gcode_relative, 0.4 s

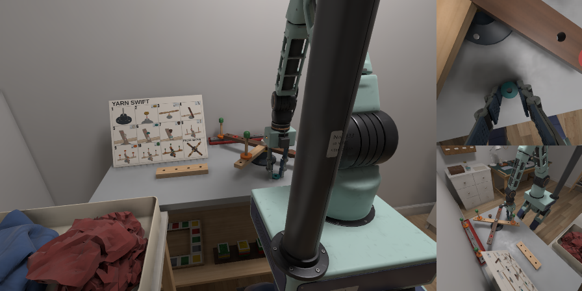R 367 -15 26, 0 0 -100, -1 -100 0, 33. Base. Camera -299 287 487, 89 -11 -44, -14 -99 -3

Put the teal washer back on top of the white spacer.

G91 G1 X34.1 Y2.5 Z63.2 A0.0 B0.0 C0.0 S24.9
